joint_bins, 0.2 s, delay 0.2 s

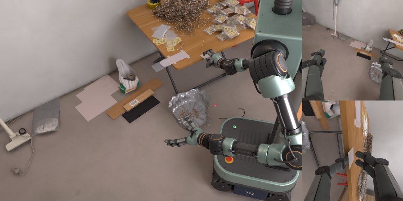R joints -29 -2 96 -87 -41 102, 377 -383 557, 67 -66 -34, 25 -24 94, 13, tips 0 -16 145, 12 15 147, -12 14 146. L joints -40 29 114 91 -13 29, 399 253 637, 84 -39 -37, -34 -92 18, 126, tips 0 75 145, 12 -74 147, -12 -74 147. Torso joints 534. Camera 146 1086 1853, 27 -61 -75, -95 -29 -10

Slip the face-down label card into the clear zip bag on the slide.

128 128 128 128 128 128 15 128 132 129 128 124 129 128 124 129 128 128 128 128 128 128 255 128 128 128 128 128 128 128 128 128 128
